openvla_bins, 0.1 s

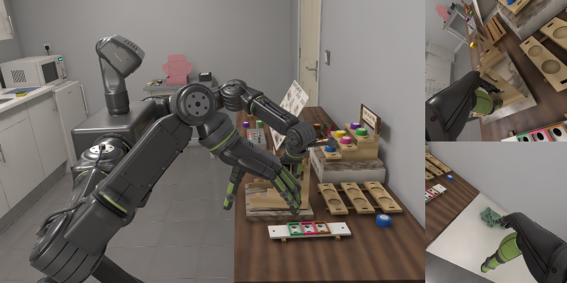R 86 113 643, 7 93 36, 100 -4 -9, 96, tips 15 -12 123, 21 106 124, 4 106 125, -13 107 122, -28 104 102. L 264 149 1167, -3 98 20, 5 20 -98, 1, tips 15 -36 125, 25 -51 126, 5 -54 125, -10 -43 56, -22 -42 51. Base. Camera 671, -7 -93 -35

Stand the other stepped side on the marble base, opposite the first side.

128 128 128 128 128 128 255 128 128 128 128 128 128 128 128 128 128 128 128 128 128 128 128 129 128 128 127 128 0 128 128 128 128 128 128 128 128 128 128 128 128 128 128 128 128 128 128
